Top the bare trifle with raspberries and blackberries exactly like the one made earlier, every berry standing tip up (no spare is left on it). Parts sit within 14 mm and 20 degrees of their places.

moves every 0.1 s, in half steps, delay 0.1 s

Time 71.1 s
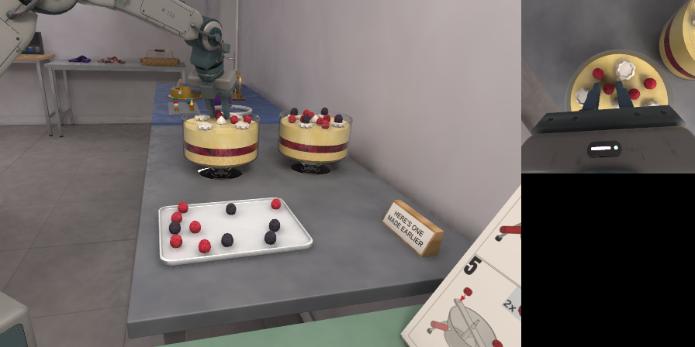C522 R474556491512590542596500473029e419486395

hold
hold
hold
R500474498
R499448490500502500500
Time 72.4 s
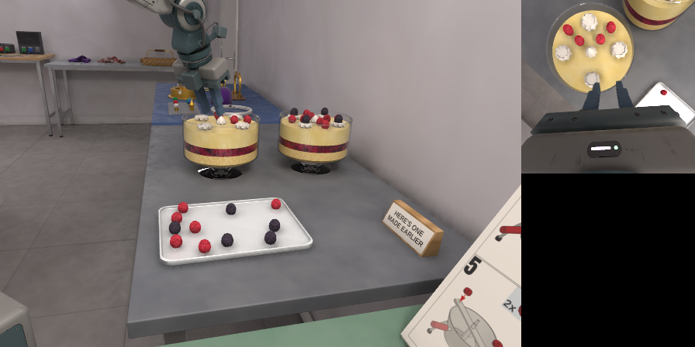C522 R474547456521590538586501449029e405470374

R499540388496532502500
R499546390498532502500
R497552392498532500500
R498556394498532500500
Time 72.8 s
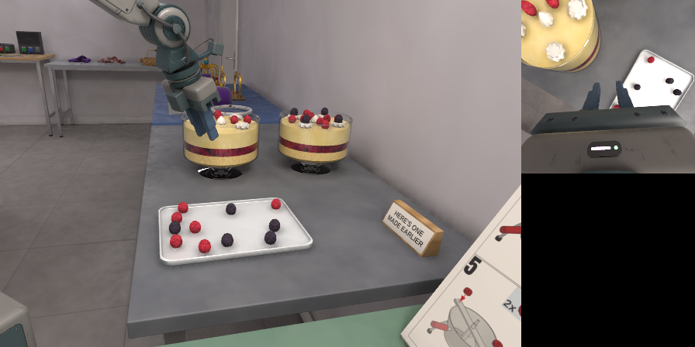C522 R473556434528591531573501432029e398466364

R496560398496532502500
R498564400496532502500
R499566406498528502500
R497564412498524500500
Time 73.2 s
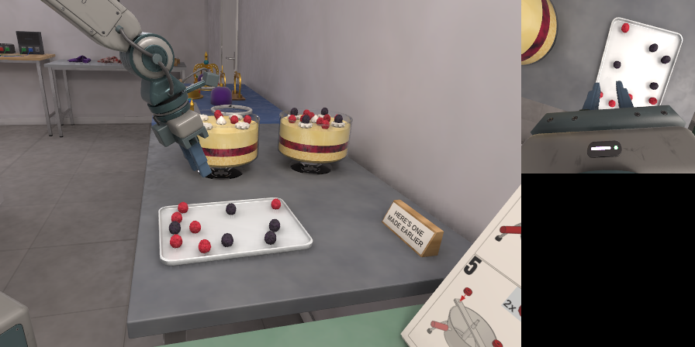C522 R473568413533592523556500417029e394464359

R497556428498516500500
R497544446
R499524470
R501510488
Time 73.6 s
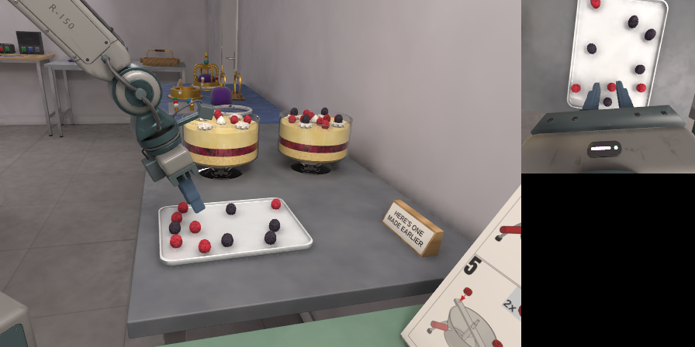C522 R472579400535592519548500412029e395464358

hold
hold
hold
R502518502
R504538502
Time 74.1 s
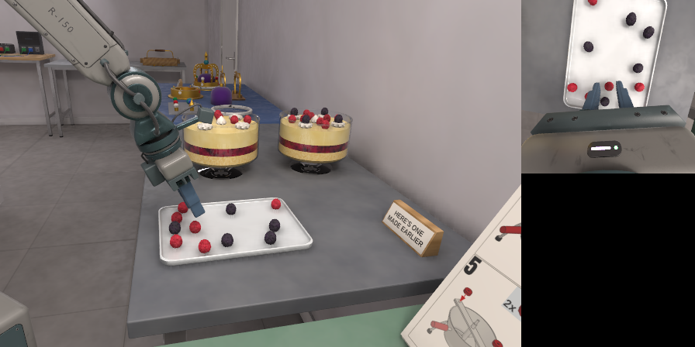C522 R472579399535592519548500413029e396464358

R504546500
R502538500
R500524500
R500516500
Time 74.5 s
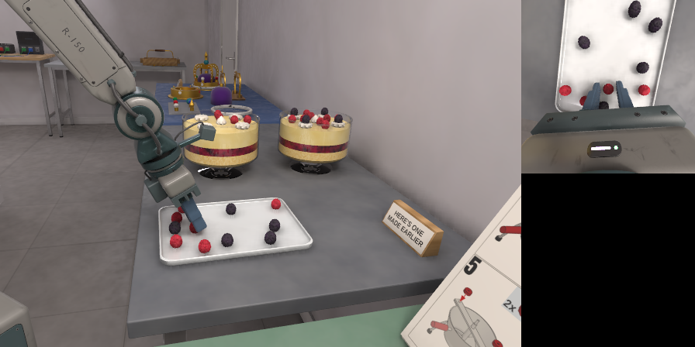C522 R473588399534592519549500413029e403466362

hold
hold
hold
R500500500500500500494
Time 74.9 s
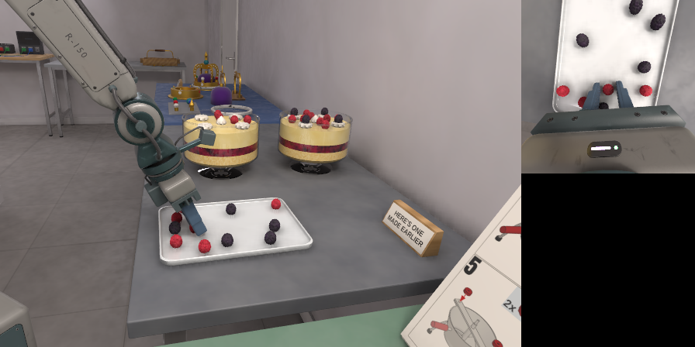C522 R473589399534592519548500413029e403467363

hold
hold
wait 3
R500500500500500500497
hold
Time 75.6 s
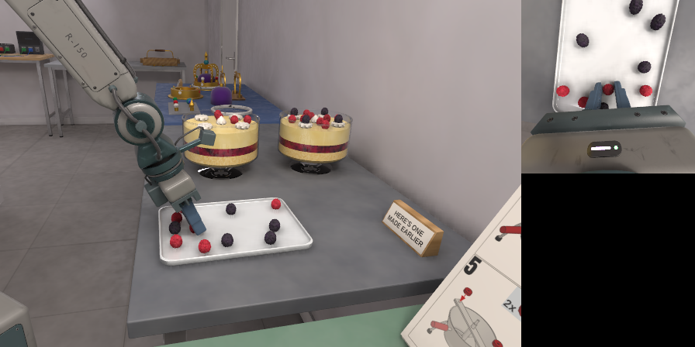C522 R473589399534592519548500413023e403467363

hold
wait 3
R501476508
R502450520
R504426544500496500500
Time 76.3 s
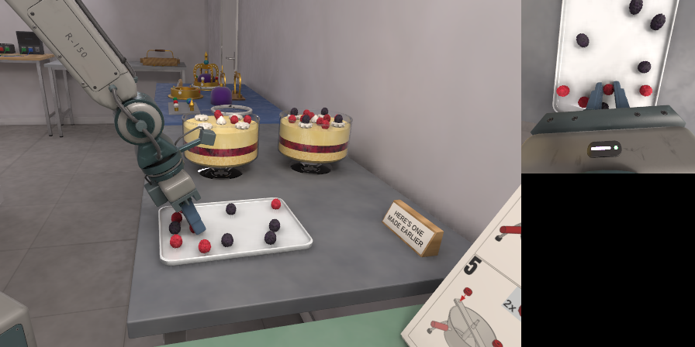C522 R473588400534592519548500413020e402466362

R506420564500488500500
R508418578502480498500
R506420584502476498500
R507426590502474498500
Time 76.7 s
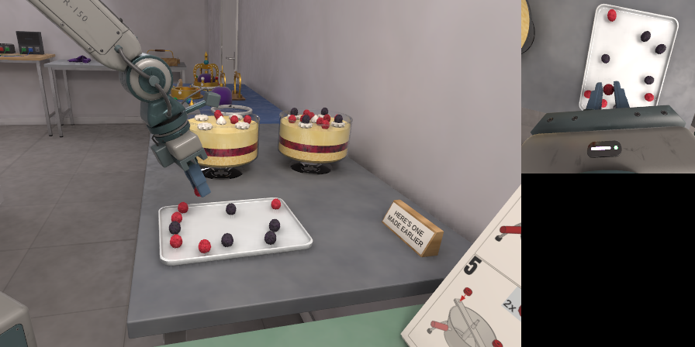C522 R474572411533592522555500416020e396465360

R507432594502472500500
R508436598502472500500
R508438598502472500500
R508444602502472498500
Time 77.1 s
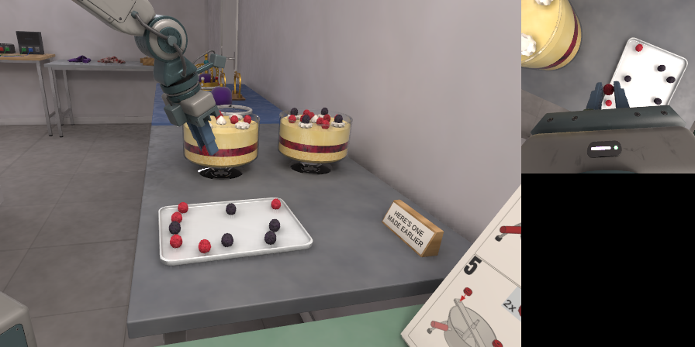C522 R475558429529591528569500428020e397465363

R510450603502472498500
R509458608502474498500
R509468610502474500500
R509482608502476500500
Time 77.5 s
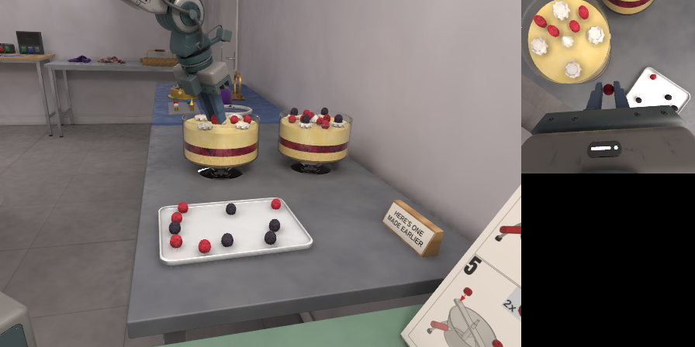C522 R477547450524591534582500442020e403469371

R510492602502478500500
R506506586502486498500
R505512566
R502510536
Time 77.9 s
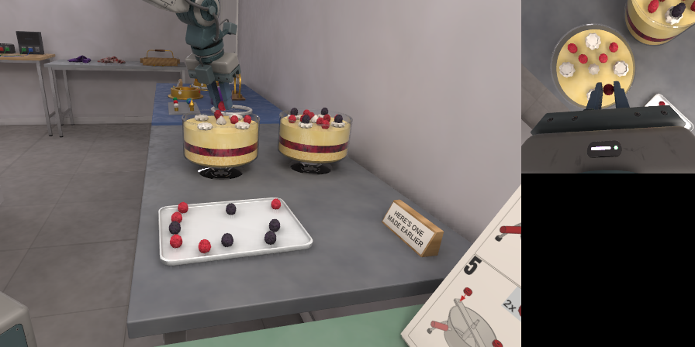C522 R479545470519591538589500455020e411476383

R503504512
hold
hold
hold
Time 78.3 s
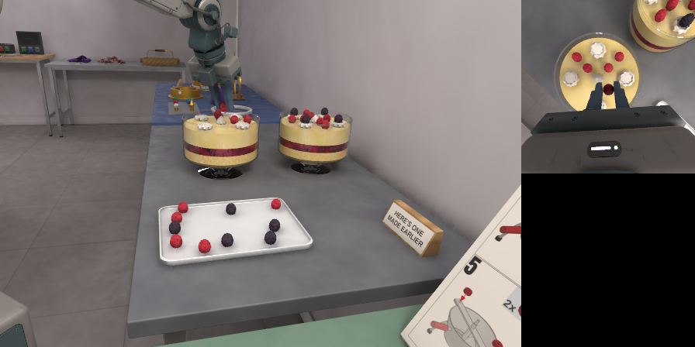C522 R479547475519590538589500455020e412478386

R498520498
R498538498
R498546498
R500538500
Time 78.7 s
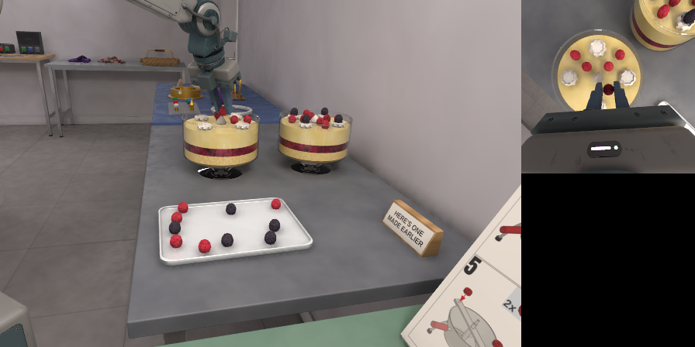C522 R479550475519590538589500455020e413478386

R498526498
R500514500500500500509
hold
R500502500
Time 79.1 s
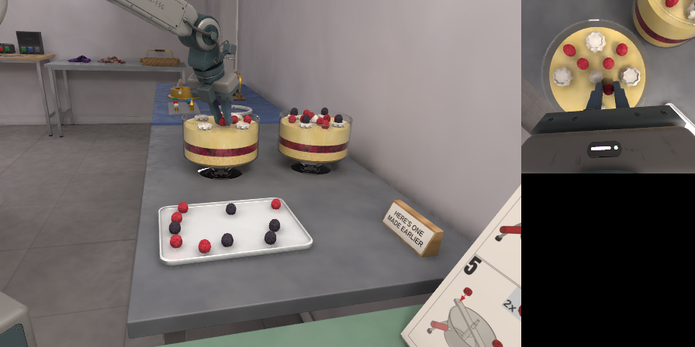C522 R478556475519590538589500455020e413479387

hold
hold
hold
R500476500
R504452496500502500500
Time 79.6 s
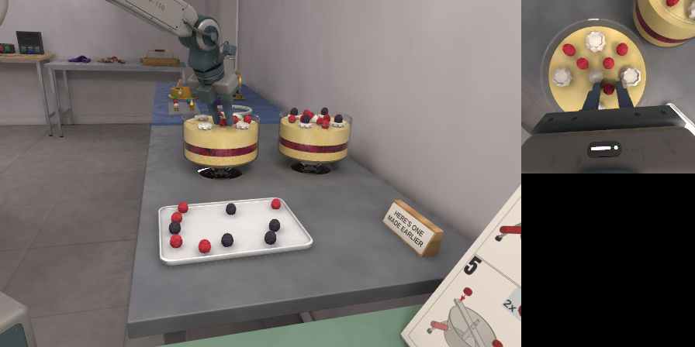C522 R479556475519590538589500455029e414479387

R519440470500506500500
R538452442500512500500
R553476422500522500500
R555496422500532500500
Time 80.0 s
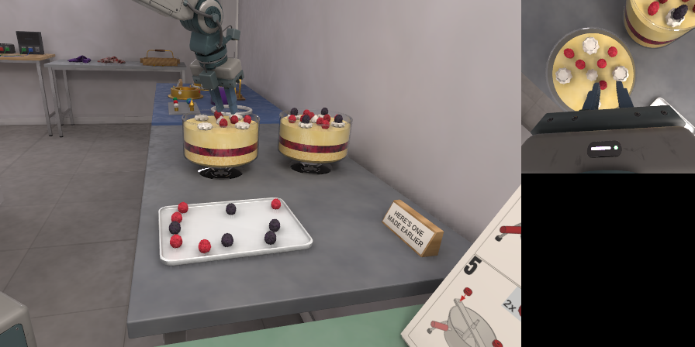C522 R482547469521590537588500452029e412476383

R553516424500536500500
R551528427500538500500
R547540429500538500500
R544548433500538500500
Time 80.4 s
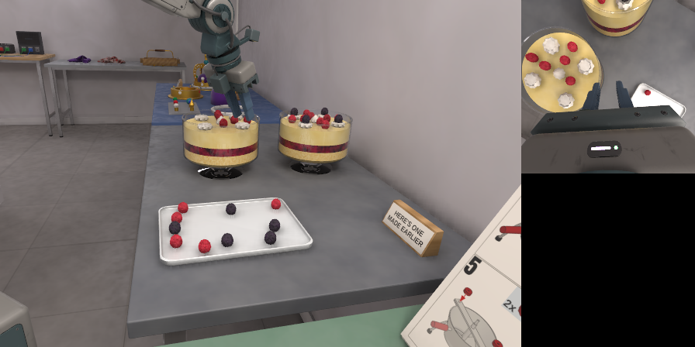C522 R493549454529590532574500433029e412474379

R542554438498536500500
R542558438498538500500
R540562442500538500500
R537564444500538500500
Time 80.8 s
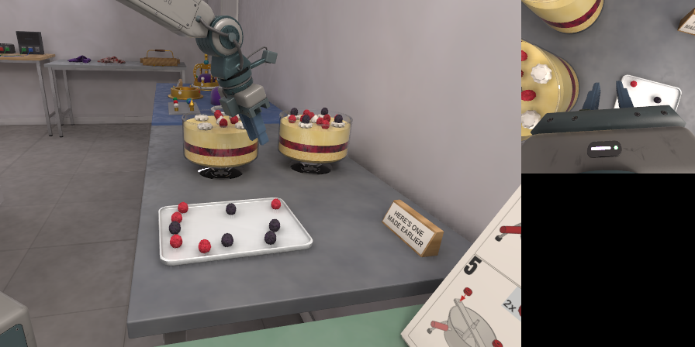C522 R502559441536591523554500416029e413475380

R535568446500534500500
R531566451500532500500
R526560457500522500500
R521548468
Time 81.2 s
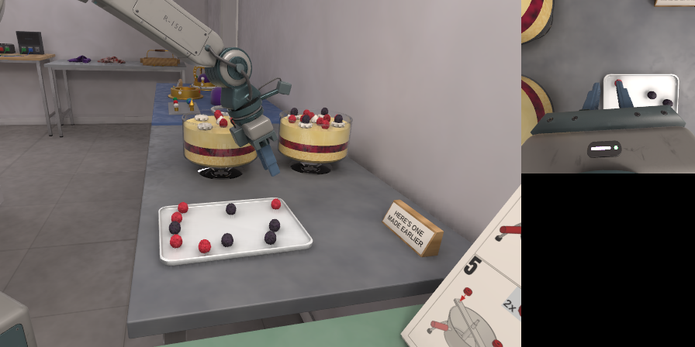C522 R509573430540591514532500405029e417479385

R512528481
R505510493500500500500
R500500500
hold
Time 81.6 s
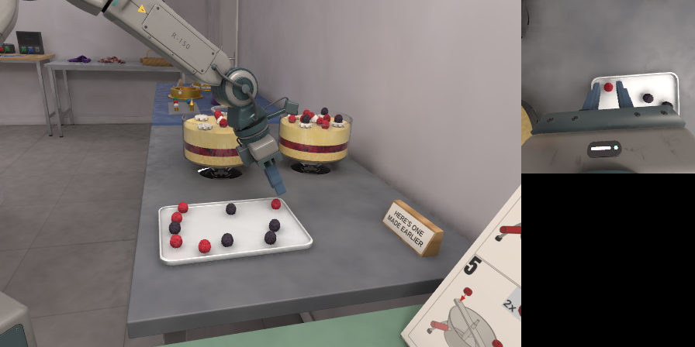C522 R512579426541591512527500404029e420481386

hold
R500518502
R500538502
R500546502
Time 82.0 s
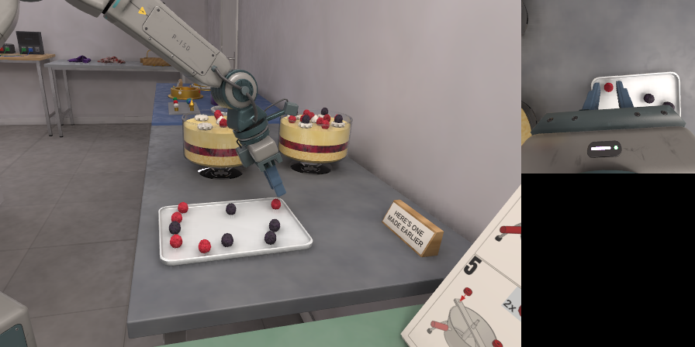C522 R512581426541591512527500404029e420482386

R502538500
R500526500
R500516500
hold
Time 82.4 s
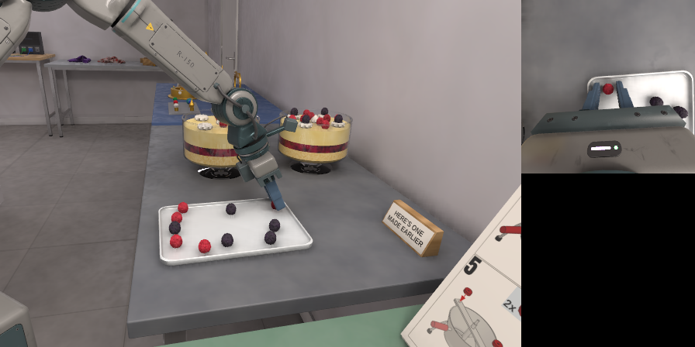C522 R512588426541591512527500404029e423484388

hold
R500500500500500500494
hold
hold
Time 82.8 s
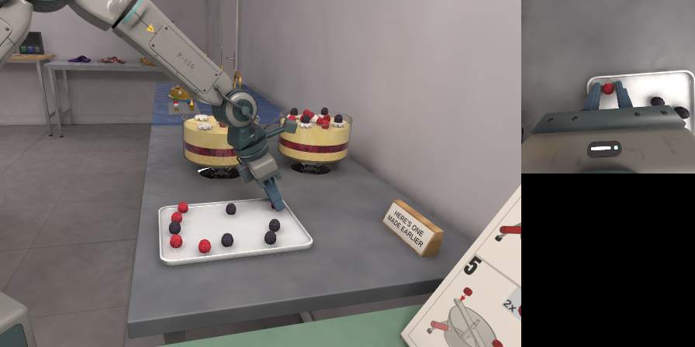C522 R512589426541591512527500404023e423485388

hold
hold
hold
R500500500500500500497
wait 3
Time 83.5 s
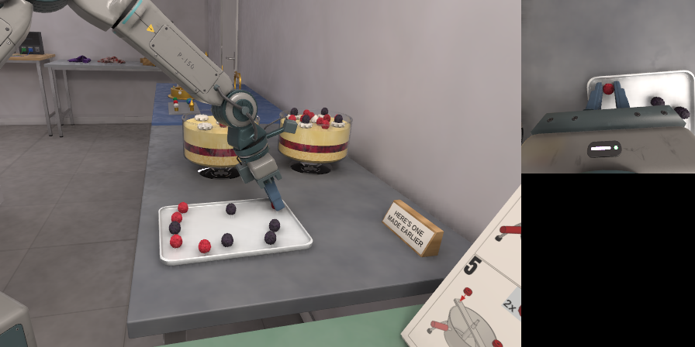C522 R512589426541591512527500404021e423485388

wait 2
R496476504
R491448511
R482420524500498500500
R471410535500496500500
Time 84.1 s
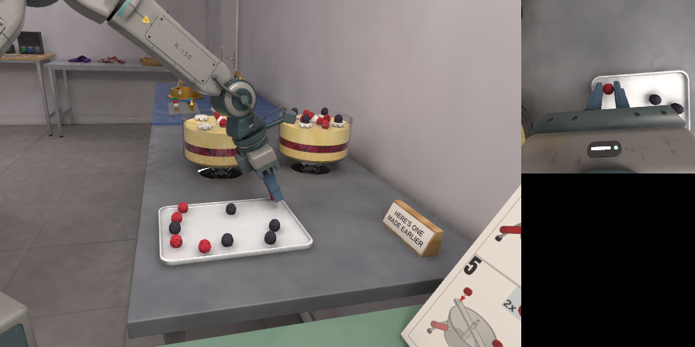C522 R511582427541591512527500404021e421483388

R465406548500492500500e460470482
R457410554500488500500
R454414561500488500500
R448422567500486500500
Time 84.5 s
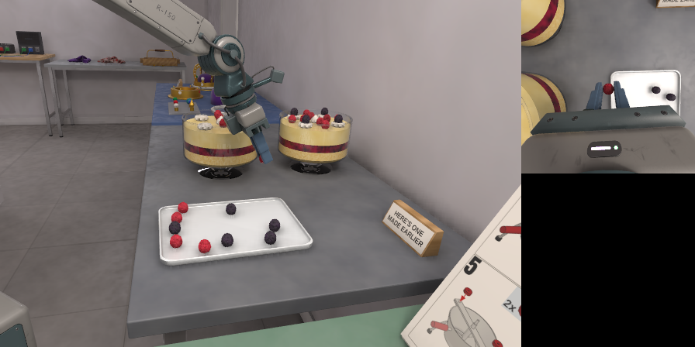C522 R504564437540590515533500406021e413477384

R445426572500488500500
R445434572500488500500
R441440576500488500500
R438450581500486500500
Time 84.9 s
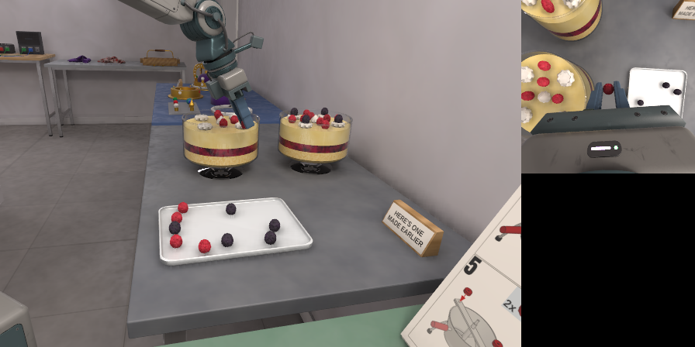C522 R492550451539590518541500409021e406475384

R434462585500486500500
R432476587500488500500
R434494587500488500500
R440508580500490500500
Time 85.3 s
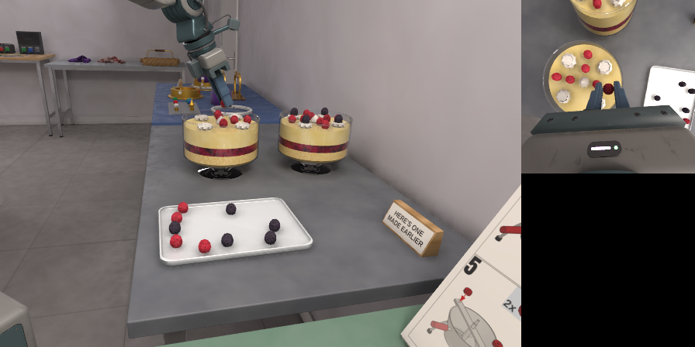C522 R479543468537590521549500413021e402475388

R452522563
R462526546
R478520526500498500500
hold
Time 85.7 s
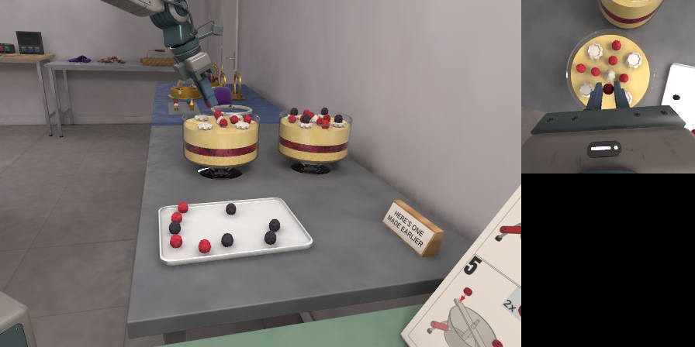C522 R470547480536590522552500415021e400478395

hold
R500500498502500500500
hold
hold
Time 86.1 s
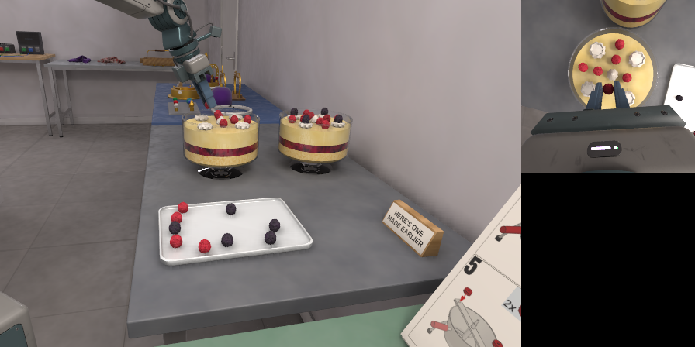C522 R469547480536590523553500415021e400479395

hold
R500518500
R498536498
R498546498
R498538500
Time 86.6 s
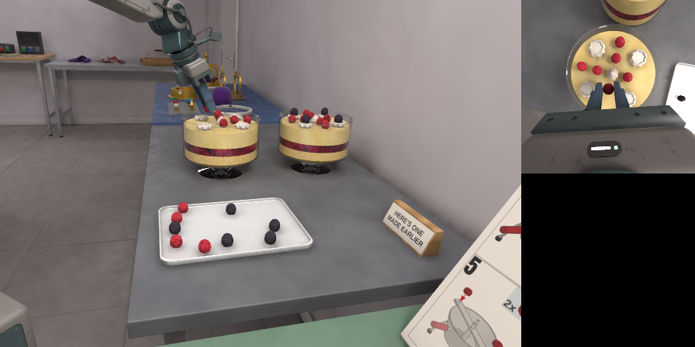C522 R469550480536590523553500415021e399479396

R500526500
R500516500500500500509
hold
hold
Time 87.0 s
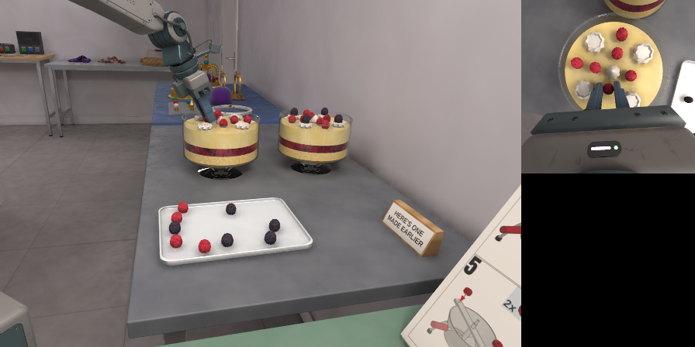C522 R469556480536590523553500415030e400480397

hold
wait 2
R502474500
R501450492
R498442460
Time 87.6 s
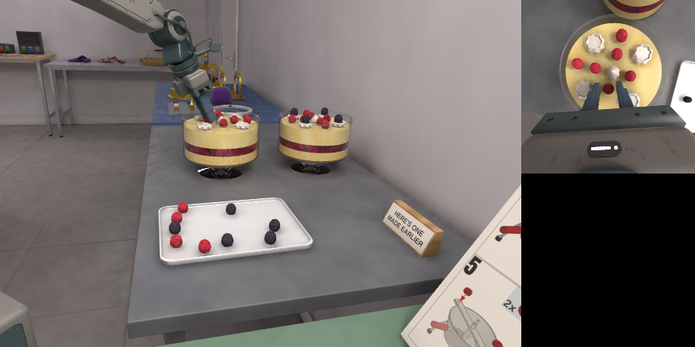C522 R469554480537590523553500415030e400479397

R492460422500496500500
R490482397498490502500
R489500389498486502500
R489518391498484502500
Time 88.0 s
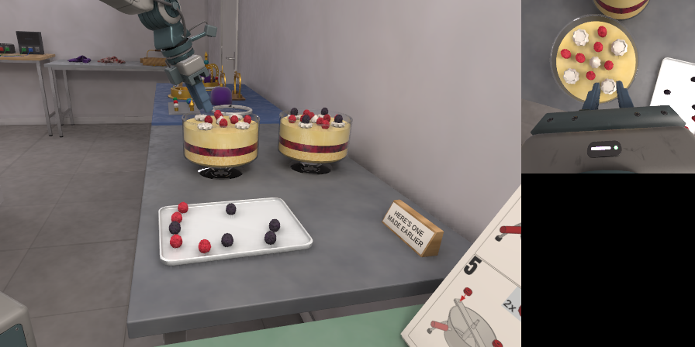C522 R468547465535590524556500417030e397472385

R490530395498482502500
R490540397498482502500
R490546398498482502500
R488552401498482502500
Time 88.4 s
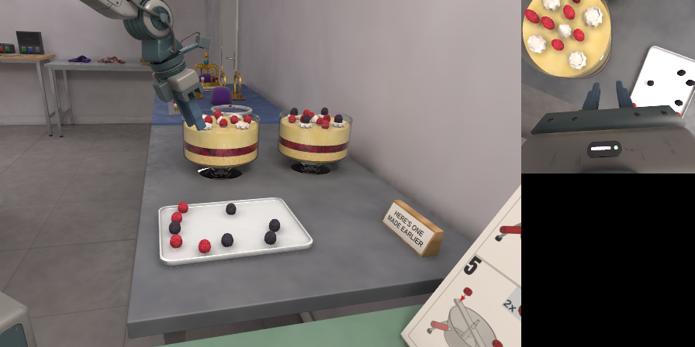C522 R466553443531591528566500425030e393466369

R489556405496482502500
R491562408496482502500
R491564410498482500500
R492566414498484500500
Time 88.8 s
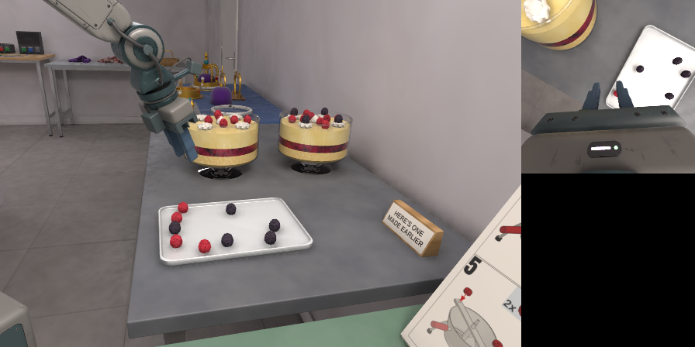C522 R464565425526592530575500434030e391464360

R492564422498486502500
R494556438
R495544452498496500500
R497524472
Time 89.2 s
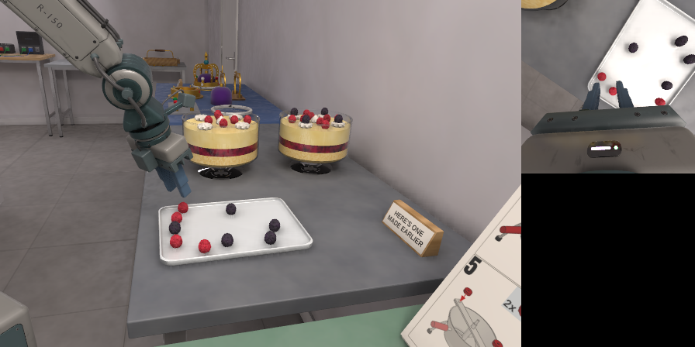C522 R462577410523592532580501440030e393464357

hold
R500502498500500500500
R500500500
hold
